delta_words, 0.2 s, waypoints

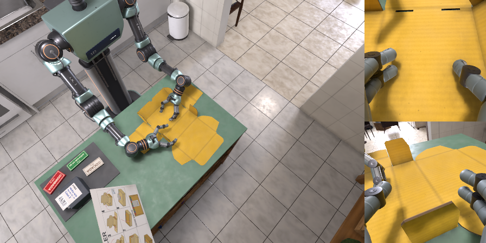R -84 1179 453, 84 24 48, 48 7 -88, 85, tips 0 -52 146, 12 50 147, -12 50 147. L -112 1229 599, -46 65 -60, -74 9 67, 70, tips 0 44 146, 12 -43 147, -12 -43 147. Base. Camera 1251, -1 91 41, 100 1 0

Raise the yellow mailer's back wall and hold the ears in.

R down 21 near 1 tipaway 0 open 1t500499500i500500500m500501501 L down 19 away 1 tipright 2 open 2t500500501i500500500m500496501 B500500500
